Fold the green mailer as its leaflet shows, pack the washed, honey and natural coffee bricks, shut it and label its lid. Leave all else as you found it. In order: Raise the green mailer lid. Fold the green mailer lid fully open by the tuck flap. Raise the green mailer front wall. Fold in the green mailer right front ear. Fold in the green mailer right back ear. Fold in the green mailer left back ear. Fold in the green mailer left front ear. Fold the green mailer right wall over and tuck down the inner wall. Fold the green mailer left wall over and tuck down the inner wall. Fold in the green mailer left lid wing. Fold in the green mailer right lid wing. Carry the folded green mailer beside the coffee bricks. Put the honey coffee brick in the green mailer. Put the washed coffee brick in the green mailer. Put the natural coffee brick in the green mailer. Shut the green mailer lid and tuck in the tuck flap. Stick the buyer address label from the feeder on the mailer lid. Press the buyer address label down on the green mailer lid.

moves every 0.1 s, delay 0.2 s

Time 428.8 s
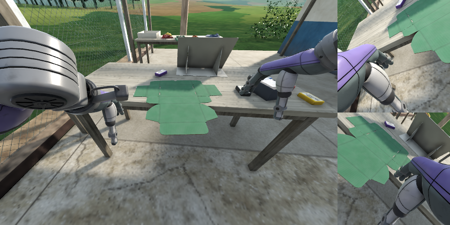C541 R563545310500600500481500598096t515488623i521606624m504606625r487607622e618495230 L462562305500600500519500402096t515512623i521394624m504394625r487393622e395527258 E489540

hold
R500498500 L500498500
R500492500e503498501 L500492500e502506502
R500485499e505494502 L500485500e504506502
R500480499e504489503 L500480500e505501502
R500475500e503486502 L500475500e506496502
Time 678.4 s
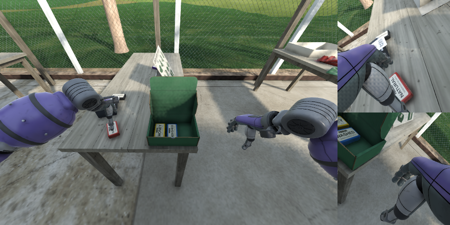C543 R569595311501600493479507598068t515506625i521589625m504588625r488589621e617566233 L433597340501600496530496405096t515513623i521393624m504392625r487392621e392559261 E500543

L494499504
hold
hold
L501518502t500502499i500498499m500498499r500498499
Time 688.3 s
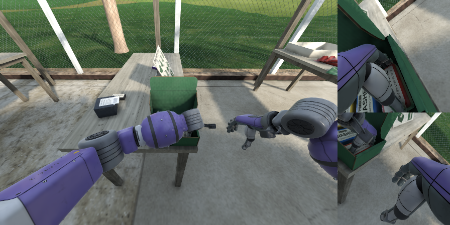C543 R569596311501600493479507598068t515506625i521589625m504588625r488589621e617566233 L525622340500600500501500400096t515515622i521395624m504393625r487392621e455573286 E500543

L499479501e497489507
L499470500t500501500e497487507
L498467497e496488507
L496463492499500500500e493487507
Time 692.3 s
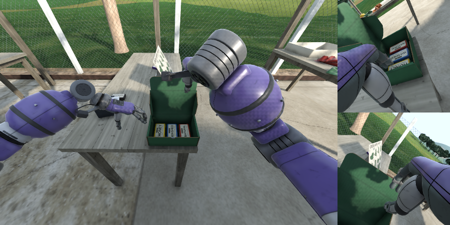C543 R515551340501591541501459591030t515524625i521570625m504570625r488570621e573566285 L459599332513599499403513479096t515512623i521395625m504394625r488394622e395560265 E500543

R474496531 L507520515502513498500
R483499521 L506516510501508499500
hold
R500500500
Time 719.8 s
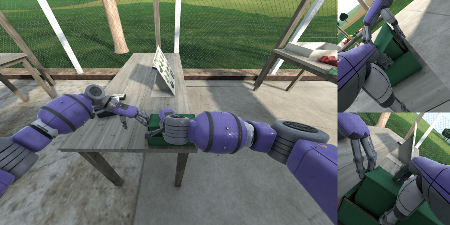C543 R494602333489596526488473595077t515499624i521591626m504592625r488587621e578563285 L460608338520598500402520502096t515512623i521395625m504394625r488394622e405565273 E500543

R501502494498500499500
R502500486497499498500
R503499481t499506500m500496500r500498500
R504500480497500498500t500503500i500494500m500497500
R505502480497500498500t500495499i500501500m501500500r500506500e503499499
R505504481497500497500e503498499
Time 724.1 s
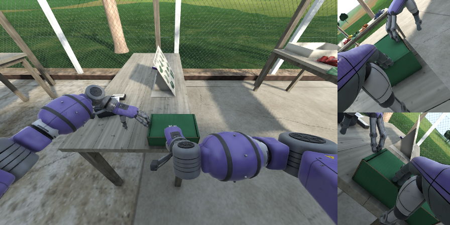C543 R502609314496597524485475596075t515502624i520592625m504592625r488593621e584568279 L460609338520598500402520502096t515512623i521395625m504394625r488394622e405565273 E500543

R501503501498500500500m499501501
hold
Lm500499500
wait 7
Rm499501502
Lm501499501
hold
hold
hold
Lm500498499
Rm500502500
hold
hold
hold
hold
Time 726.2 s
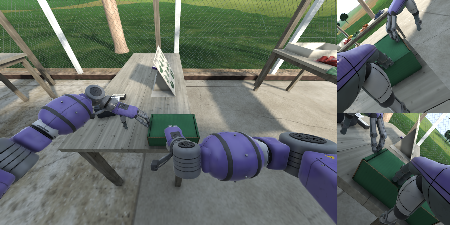C543 R502609313496597524484476596075t515502624i520592625m504592625r488593621e584567279 L460609338520598500402520502096t515512623i521395625m504394625r488394622e405565273 E500543

hold
Rm499501501
Lm499498499
hold
hold
Lm500498500
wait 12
R501498501t500504500i501496500m500496500r500495500 L499491500
R501491501t500510500i501490500m500490500r500489500e500492504 L497482499500499500500m500499500
R502484502501501500500t500512500i500488500m500488500r500487500e501490505 L493478496499494501500
R505481503503501500500t500511500i500488500m500488500r500487500 L489480491498489502500m500501500
R510484505507501501500t500511500i500488500m500488500r500488500 L488487488498484502500
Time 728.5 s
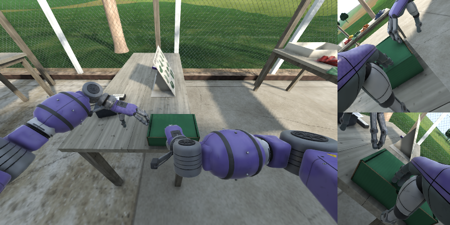C543 R502607314496597523485476596063t515507624i521586626m504586625r488585621e584566280 L459604337520598500402520501096t515512623i521395625m504392625r488394622e404564272 E500543

R515488507511502501500t500510500i500488500m500488500r500488500 L488493487498482502500m500501500
R518492507512502501500t500509500i500489500m500489500r500490500 L487497487498481503500
R518493508512502501500t500509500i500494500m500495500r500496500 L487497487498482503500
R518494509513502501500t500502499r500498500 L487497487498481502500
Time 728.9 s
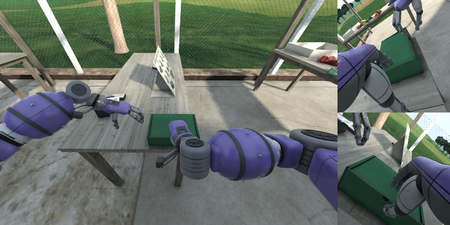C543 R507601316496594535487465593035t515520625i521571626m504571625r488570621e588564279 L454599332516599502404516477096t515512623i521395625m504393625r488394622e394561264 E500543

R518495508513502501500t501512497i500492498m500496499e515498490 L488498487497481502500
R518494508513502501500t500502500i500499500m500498500 L487497488497481503500
R518494509513502501500t501508499i500495499m500497499 L487497487497481503500
R518494509513502501500t499496502i500503501m500501501 L487497487498481503500
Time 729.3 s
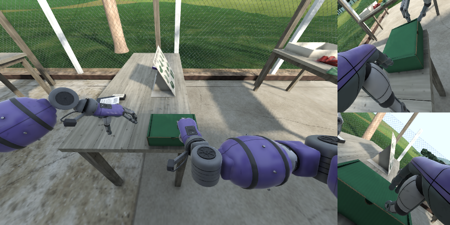C543 R515597320496586552490448585020t515529623i521563625m504566625r488567621e594563274 L449598327511599502414511451096t515512623i521395625m504393625r488394622e386556253 E500543

R518494509513503501500t500498501m500501500 L487498487498481503500
R517494508513502501500 L488497488497482502500
R518495509513502501500t500499500 L487497487497481502500
R518495509513502501500e509498491 L488497487498481503500
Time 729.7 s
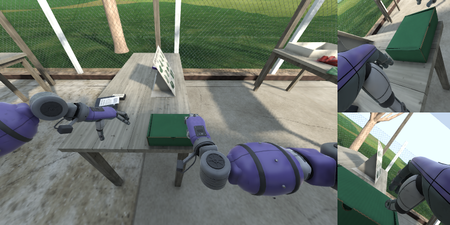C543 R522594325497574567494433574021t515529624i521565625m504566625r488567621e600563269 L443596322506600502430506428096t515512623i521395625m504393625r488394622e380550245 E500543

R518495509513502501500e508497492 L488497487498481503500
R518495509513502501500 L487497488497481503500
R518495509513503501500 L487498488497481503500
R518495509513503501500 L487498488497481503500
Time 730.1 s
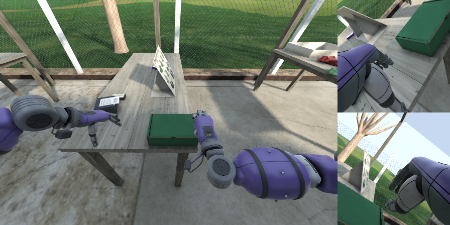C543 R530591329498560580497420560022t515528624i521565626m504566625r488567621e604563265 L437595316502600500453501412096t515512623i521395625m504394625r488394622e377544238 E500543

R517494509512502501500 L488497488498482502500
R511497506507501501500 L493498493499488501500
L498499497
L500500500
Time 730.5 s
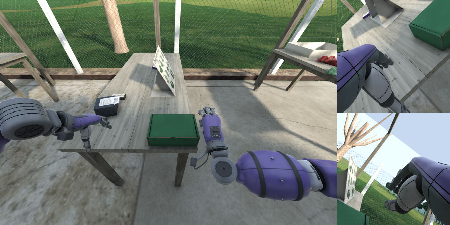C543 R537589333500545589499411545022t515528624i521565626m504566625r488567621e606563261 L432594311499600497478497403096t515512623i521395625m504394625r488394622e376540234 E500543

hold
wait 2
R500499500
hold
hold
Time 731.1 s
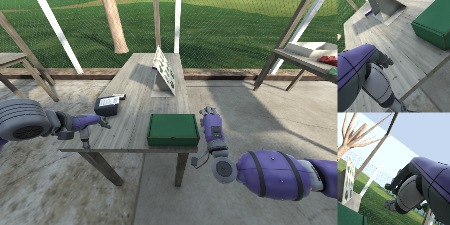C543 R538589333500545590500410545022t515528624i521565626m504566625r488567621e607563261 L432594311499600496479496402096t515512623i521395625m504394625r488394622e376540233 E500543

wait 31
B499498503
B497496508
B495493514
B494490518
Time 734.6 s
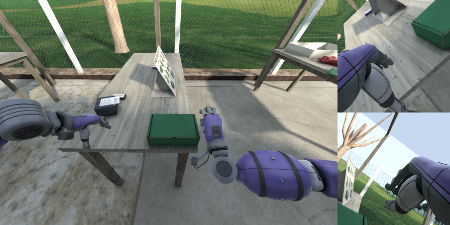C544 R538588333500545590500410545022t515528624i521565626m504566625r488567621e607563260 L432594311499600496479496402096t515512623i521395625m504394625r488394622e376540234 E500543

B493488523
B491485528
B489483533
B488480538
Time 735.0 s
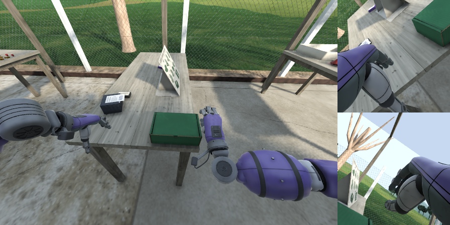C543 R538588333500545590500410545022t515528624i521565626m504566625r488567621e607563260 L432594311499600496479496402096t515512623i521395625m504394625r488394622e375540235 E500543

B487478542
B486475546
B484473550
B483471555
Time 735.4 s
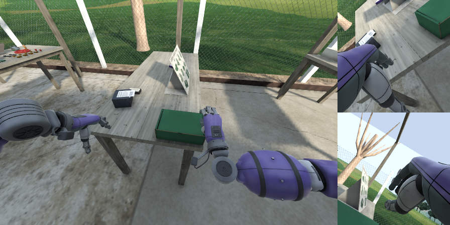C543 R538588333500545590500410545022t515528624i521565626m504566625r488567621e607563260 L432594311499600496479496402096t515512623i521395625m504394625r488394622e375540236 E500543

B482469559
B481467562
L501500500 B480466563
B480464566
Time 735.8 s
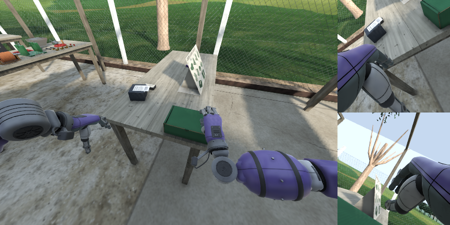C543 R538588333500544590500410544022t515528624i521565626m504566625r488567621e606563260 L432594311499600496479496402096t515512623i521395625m504394625r488394622e375540237 E500543

B479463569
R501500500 B479462571
B478460574
B478459575
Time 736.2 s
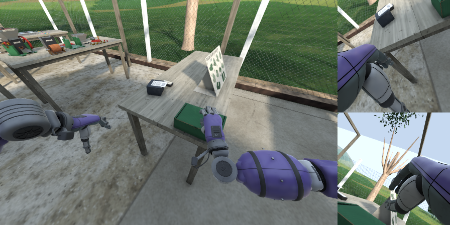C543 R538588333500545590500410545022t515528624i521565626m504566625r488567621e606563259 L432594311499600496479496402096t515512623i521395625m504394625r488394622e374540238 E500543

B477458578
B477458578
B476457580
B476457580
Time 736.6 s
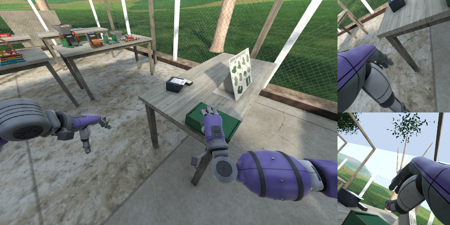C543 R538588333500544590500410544022t515528624i521565626m504566625r488567621e606563259 L432594311499600496479496402096t515512623i521395625m504394625r488394622e374540239 E500543

B476458578
B476457579
B477457580
B477458577
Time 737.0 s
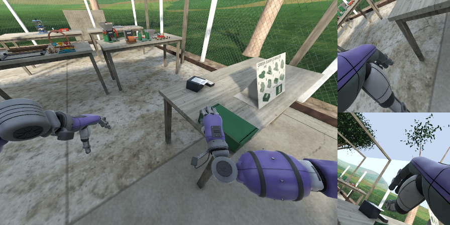C543 R538588333500545590500410545022t515528624i521565626m504566625r488567621e607563259 L432594311500600496479496402096t515512623i521395625m504394625r488394622e375540239 E500543

B477458577
R500500500 B478460575
B478461574
B478462571
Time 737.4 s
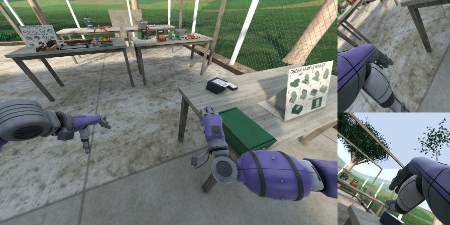C543 R538588333500544590500410544022t515528624i521565626m504566625r488567621e606563259 L432594311499600496479496402096t515512623i521395625m504394625r488394622e374540238 E500543

B479464567
B480465565
B481466562
B482468560
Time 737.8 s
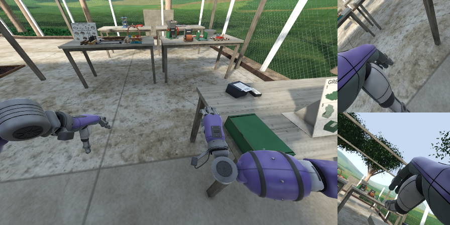C543 R538588333500544590500410544022t515528624i521565626m504566625r488567621e606563260 L432594311499600497479496402096t515512623i521395625m504394625r488394622e374540238 E500543

B483470557
B484472552
B485475547
B486477544
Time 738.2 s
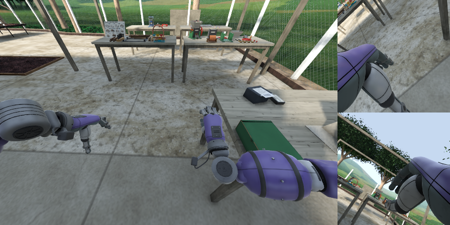C543 R538588333500544590500410544022t515528624i521565626m504566625r488567621e606563260 L432594311499600497479496402096t515512623i521395625m504394625r488394622e375540237 E500543

B488479539
B489482534
B490485530
B492487525
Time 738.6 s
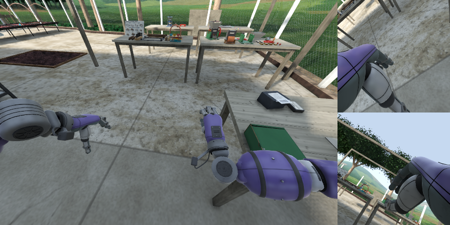C543 R538588333500544590500410544022t515528624i521565626m504566625r488567621e606563260 L432594311499600497479496402096t515512623i521395625m504394625r488394622e375540236 E500543

B494489520
B495492515
B497495510
hold
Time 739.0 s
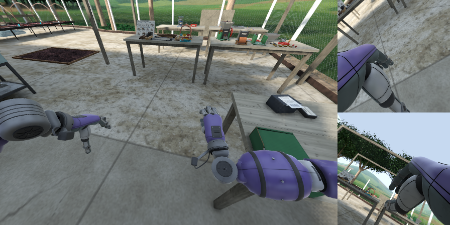C543 R538588333500544590500410544022t515528624i521565626m504566625r488567621e607563260 L432594311499600496479496402096t515512623i521395625m504394625r488394622e375540234 E500543

hold
hold
hold
hold
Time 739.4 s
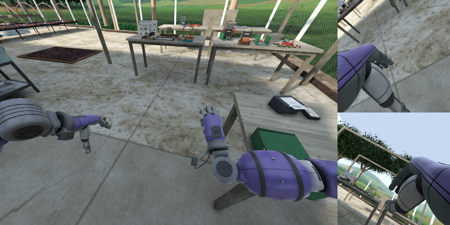C543 R538588333500545590500410545022t515528624i521565626m504566625r488567621e607563261 L432594311499600496479496402096t515512623i521395625m504394625r488394622e376540233 E500543

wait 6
B499499501
B498496503
B495493505
B493489508
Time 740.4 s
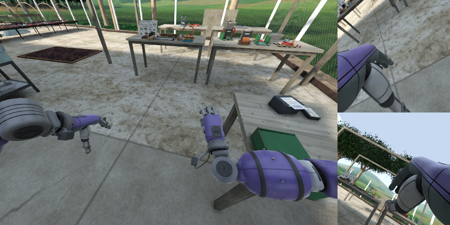C544 R538588333500545590500410545022t515528624i521565626m504566625r488567621e607563261 L432594311499600496479496402096t515512623i521395625m504394625r488394622e376540234 E500543

B490486510
B488482513
B486479515
B484476518
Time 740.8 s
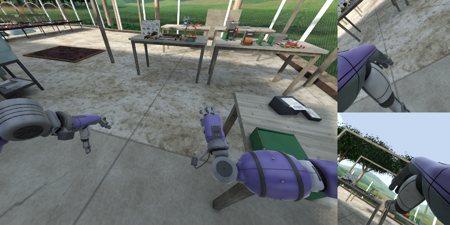C543 R538588333500545590500410545022t515528624i521565626m504566625r488567621e606563261 L432594311499600496479496402096t515512623i521395625m504394625r488394622e375540234 E500543

B482473520
B481471522
B480469523
B478466525
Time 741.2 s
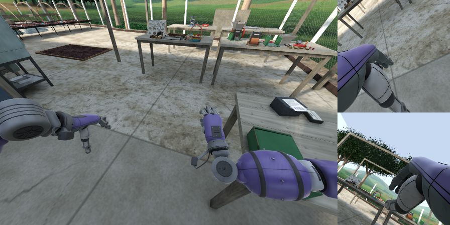C543 R538588333500545590500410545022t515528624i521565626m504566625r488567621e606563261 L432594311499600496479496402096t515512623i521395625m504394625r488394622e374540235 E500543

B477464526
B475462528
B475461529
B475461529
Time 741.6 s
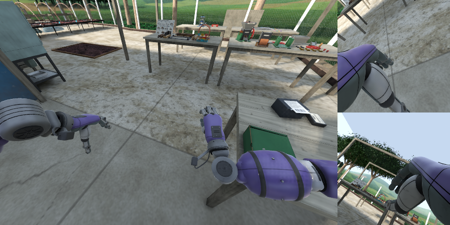C543 R538588333500545590500410545022t515528624i521565626m504566625r488567621e605563261 L432594311499600496479496402096t515512623i521395625m504394625r488394622e374540236 E500543

B474460529
B473459530
B473459530
B474460529
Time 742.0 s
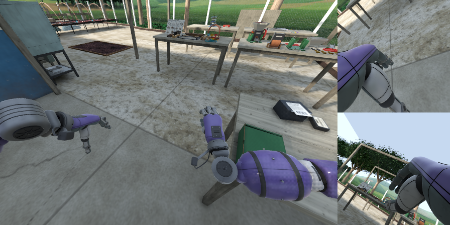C544 R538588333500545589500411545022t515528624i521565626m504566625r488567621e606563261 L432594311499600496479496402096t515512623i521395625m504394625r488394622e374540236 E500543

B475460529
B475461528
B476463528
B477464527
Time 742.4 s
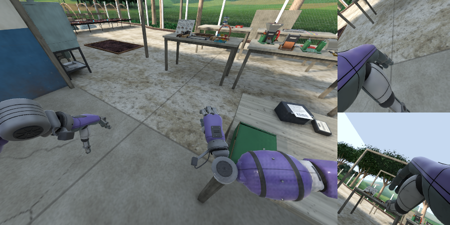C543 R538588333500545590500410545022t515528624i521565626m504566625r488567621e605563261 L432594311499600496479496402096t515512623i521395625m504394625r488394622e374540236 E500543

B478466525
B479468523
B480470522
B482473520
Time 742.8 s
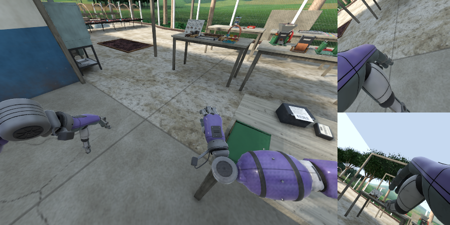C543 R538588333500545590500410545022t515528624i521565626m504566625r488567621e606563261 L432594311499600496479496402096t515512623i521395625m504394625r488394622e374540236 E500543

B484476518
B486479516
B488481514
B490485511
